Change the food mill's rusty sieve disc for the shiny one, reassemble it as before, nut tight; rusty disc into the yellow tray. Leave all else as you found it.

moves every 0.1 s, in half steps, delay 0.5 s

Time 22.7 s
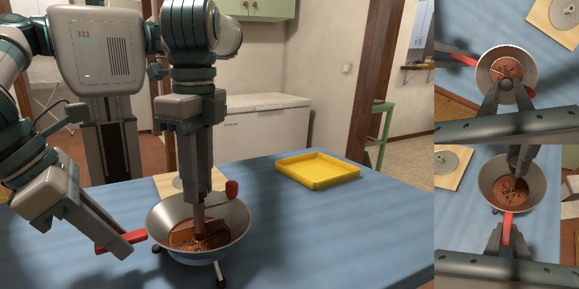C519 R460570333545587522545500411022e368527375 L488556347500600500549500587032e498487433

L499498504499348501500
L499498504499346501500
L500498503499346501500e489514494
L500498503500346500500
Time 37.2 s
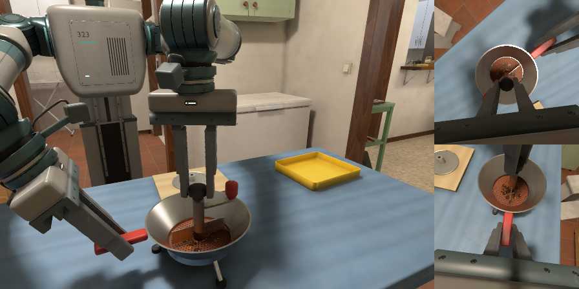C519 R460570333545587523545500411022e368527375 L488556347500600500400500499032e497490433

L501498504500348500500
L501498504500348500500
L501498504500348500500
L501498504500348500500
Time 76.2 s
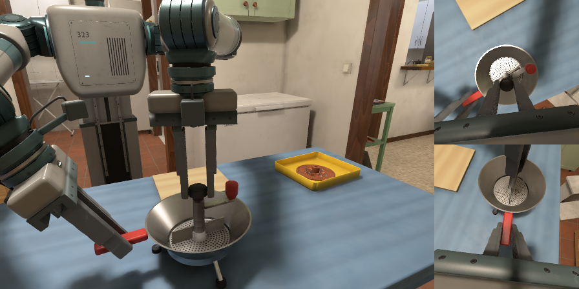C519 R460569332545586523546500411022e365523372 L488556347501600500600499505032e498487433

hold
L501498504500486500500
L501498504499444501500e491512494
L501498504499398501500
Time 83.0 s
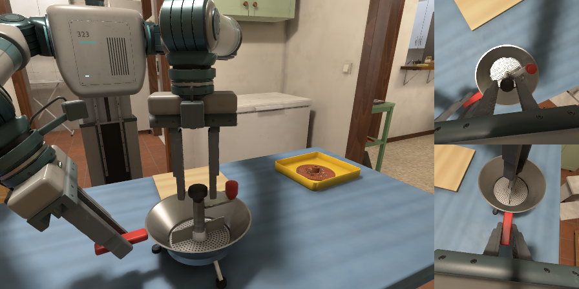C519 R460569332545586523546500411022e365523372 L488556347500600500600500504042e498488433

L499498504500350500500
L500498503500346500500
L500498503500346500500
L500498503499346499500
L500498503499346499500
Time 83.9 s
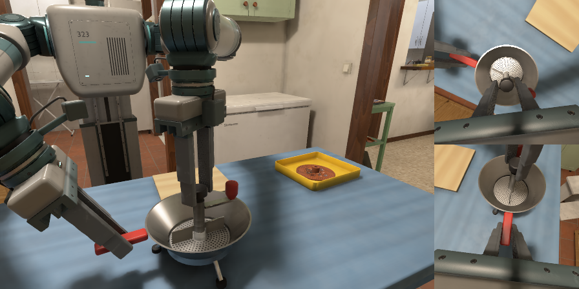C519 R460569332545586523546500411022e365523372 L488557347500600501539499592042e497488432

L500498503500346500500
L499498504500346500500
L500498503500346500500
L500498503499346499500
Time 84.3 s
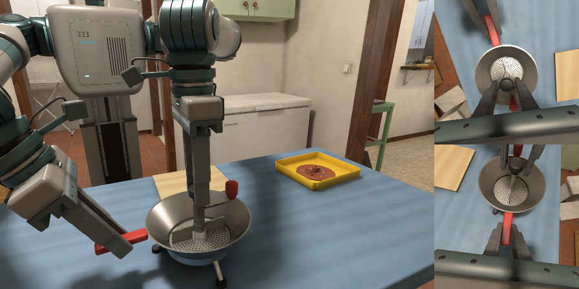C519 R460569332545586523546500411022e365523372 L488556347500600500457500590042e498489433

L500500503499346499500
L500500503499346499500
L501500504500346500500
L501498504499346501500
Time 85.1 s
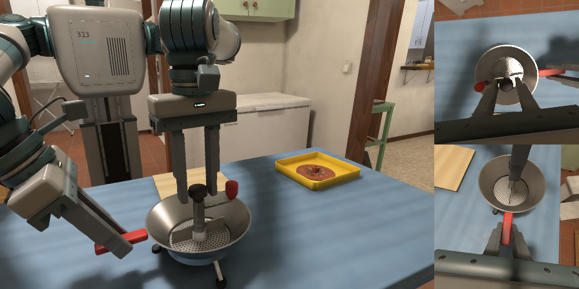C519 R460569332545586523546500411022e365523372 L488557347501600500416500445042e497490433

L501498504500456500460
L500498503500486500460
L499498504500496500490
L499498504500500500490
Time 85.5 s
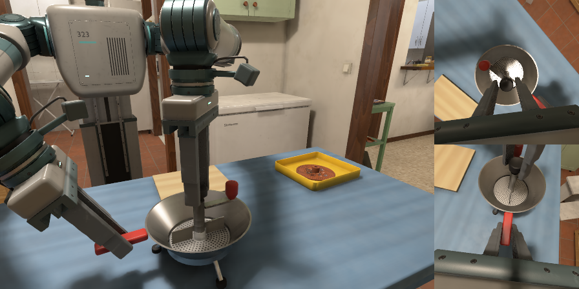C519 R460569332545586523546500411022e365523372 L488557347500600500486500401042e497492433

L499498504500522500490
L499500504500566500500
L499500504500610500500
L499500504500638500500
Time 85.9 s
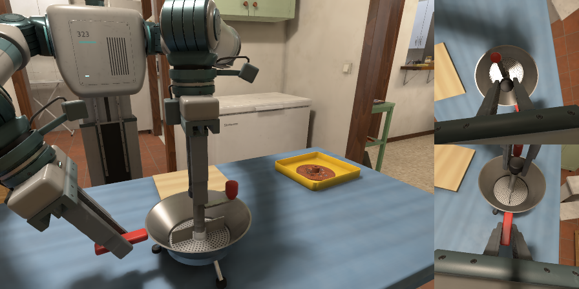C519 R460569332545586523546500411022e365523372 L488557347500600500525500403032e497493433

L499500504500650500500
L499500504500654500500
L499500504500656500500
L499500504500656500500
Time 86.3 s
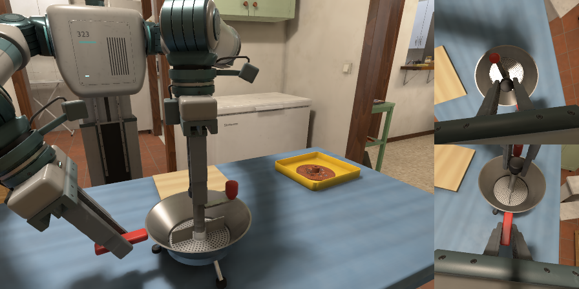C519 R460569332545586523546500411022e365523372 L488557347500600500515500401032e497492433

L499500504500656500500
L499500504500656500500
L499500504501656499500
L499500504501656499500
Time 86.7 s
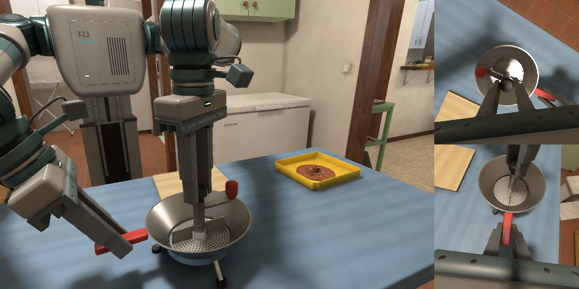C519 R460569332545586523546500411022e365523372 L488557347500600500441500419032e498491433

L499500504501656499500
L500500506500656500500
L501500504500656500500
L500500503500656500500
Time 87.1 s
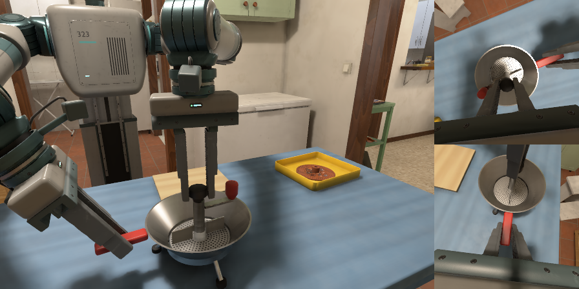C519 R460569332545586523546500411022e365523372 L488557347500600500400500491032e498490433

L500500503500656500500
L500500503500654500500
L500500503500654500500
L500500503500654500500
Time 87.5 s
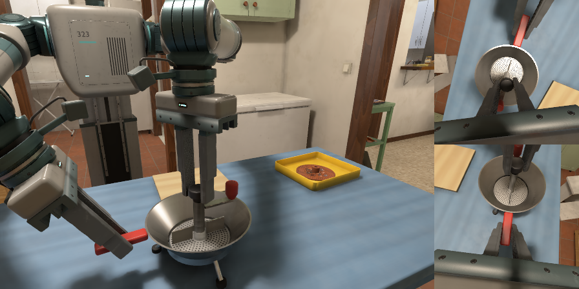C519 R460569332545586523546500411022e365523372 L488557347500600500428500569032e498489433

L500500503500654500500
L500500503500654500500
L500500503500654500500
L500500503500636500500
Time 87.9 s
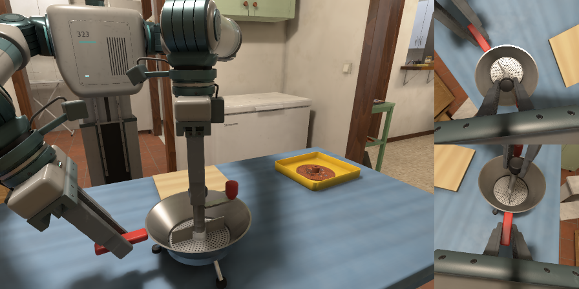C519 R460569332545586523546500411022e365523372 L488557347500600500505500600032e498488433

L500500503500594500500
hold
hold
hold
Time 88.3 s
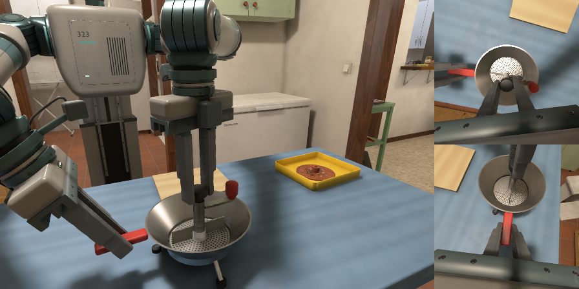C519 R460569332545586523546500411022e365523372 L488557347500600500579500562032e497488432

hold
L500498503499500499510
hold
L501498504500498500500
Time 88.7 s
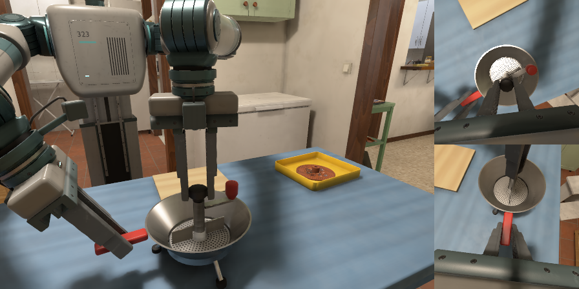C519 R460569332545586523546500411022e365523372 L488557347500600500600500506032e497487432

L501498504499462501500
L501498504499416501500
L499500504499374501500
L500498503500354500500
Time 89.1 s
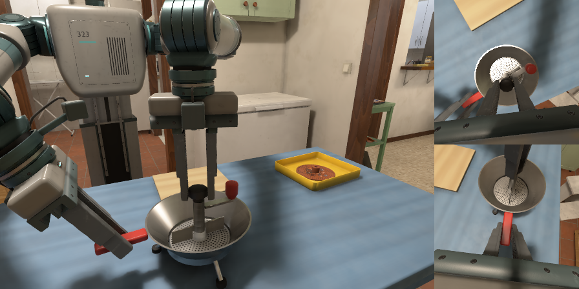C519 R460569332545586523546500411022e365523372 L488557347500600500600500504042e497487432

L500498503500348500500e487512496
L501498504500346500500
L500500506500346500500
L501498504500346500500
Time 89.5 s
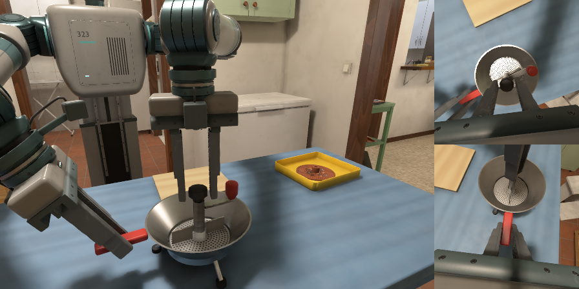C519 R460569332545586523546500411022e365523372 L488557347500600500598500520042e498487433

L500498503499346501500
L500498503499346501500
L500498503499346499500
L500498503500346500500
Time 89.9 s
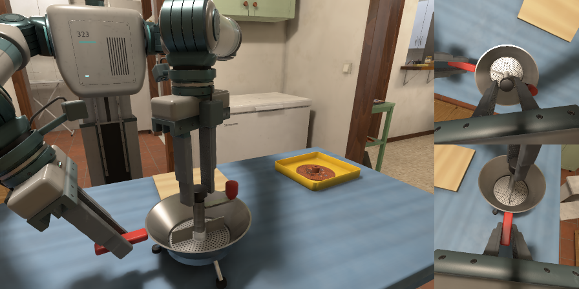C519 R460569332545586523546500411022e365523372 L488557347500600500552500585042e498488433

L500498503500346500500
L500498503500346500500
L499500504499346499500
L499500504499346499500
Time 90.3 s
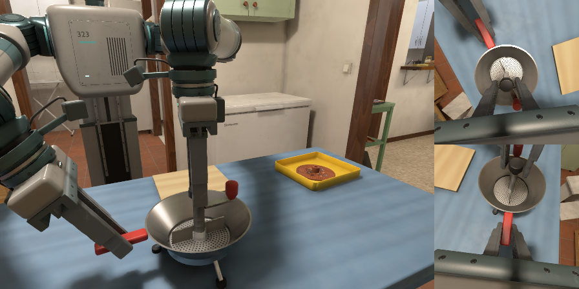C519 R460569332545586523546500411022e365523372 L488557347500600500470500596042e498489433

L499500504499346499500
L501498504499346501500
L501498504499346501500
L501498504499346501500e490514493
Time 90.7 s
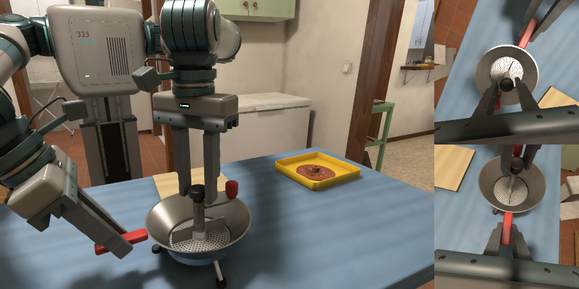C519 R460569332545586523546500411022e365523372 L488557347500600500409500541042e497490432

L500498503500346500500
L500500503500346500500
L500498503500348500500
L499498504500380500500
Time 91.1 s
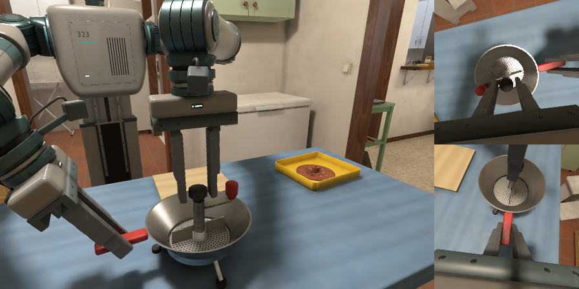C519 R460569332545586523546500411022e365523372 L488557347500600500409500458042e497490433

L501498504500426500460
L501500504500466500460
L501500504500490500490
L501500504500498500490
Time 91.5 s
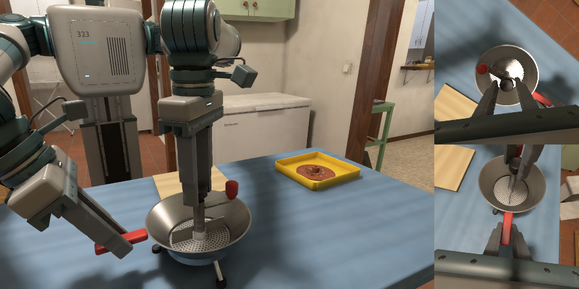C519 R460569332545586523546500411022e365523372 L488557347500600500472500404042e497492433

L501500504500502500490
L501500504500534500500
L500500503500580500500
L501500504500622500500
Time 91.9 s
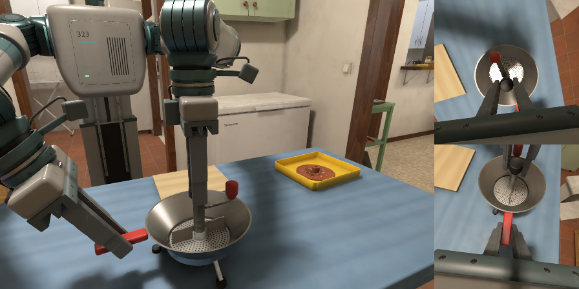C519 R460569332545586523546500411022e365523372 L488557347500600500524500403032e497493433

L500500503500644500500
L500500503500650500500
L500500503500652500500
L500500503500654500500
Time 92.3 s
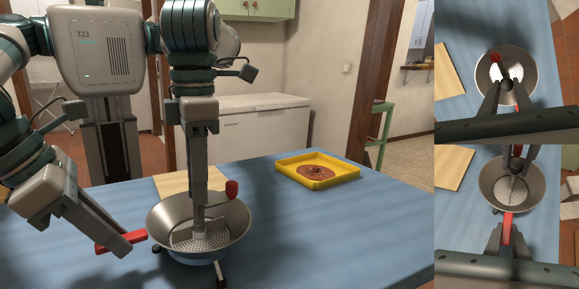C519 R460569332545586523546500411022e365523372 L488557347500600500522500402032e497493433

L500500503500654500500
L500500503500654500500
L500500503500654500500
L500500503500656500500
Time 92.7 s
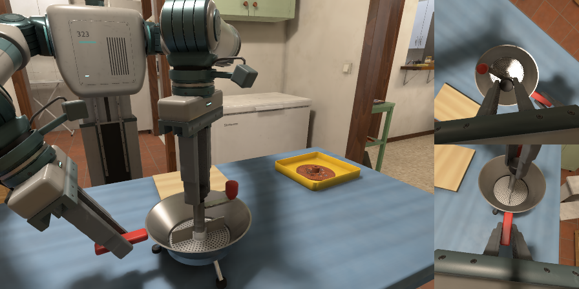C519 R460569332545586523546500411022e366523372 L488557347500600500453500412032e497491433

L500500503500656500500
L500500503500654500500
L500500503500654500500
L500500503500654500500
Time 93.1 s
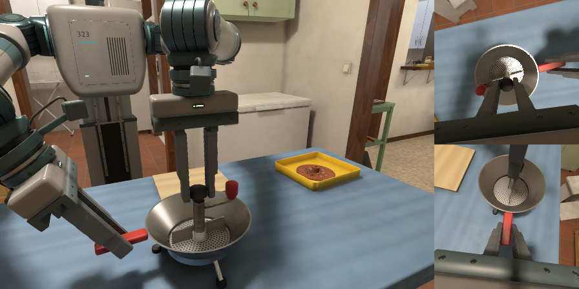C519 R460569332545586523546500411022e365523372 L488557347500600500403500477032e497490433

L499500504500654500500
L499500504500654500500
L499500504500654500500
L499500504500656500500
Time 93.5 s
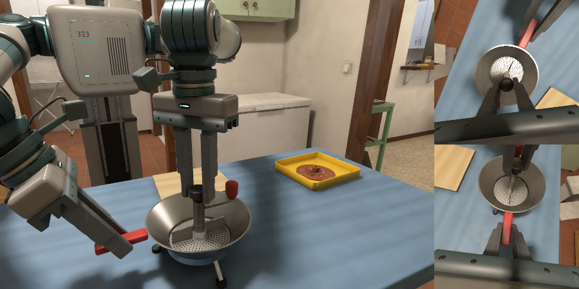C519 R460569332545586523546500411022e365523372 L488557347500600500419500558032e498489433

L499500504500656500500
L499500504500654500500
L499500504500654500500
L499500504500654500500
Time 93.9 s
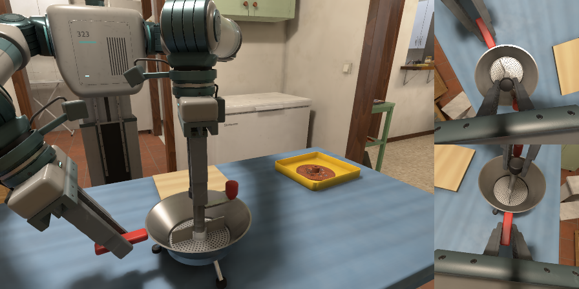C519 R460569332545586523546500411022e365523372 L488557347500600500490500599032e498489433

L499500504500626500500
L499500504500578500500
L499500504500536500500
hold
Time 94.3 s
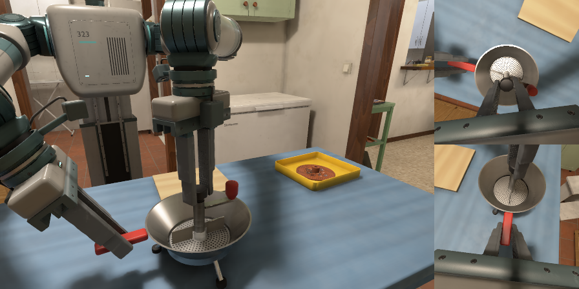C519 R460569332545586523546500411022e365523372 L488557347500600500569500573032e498488433

hold
hold
L500500506500500500510
hold
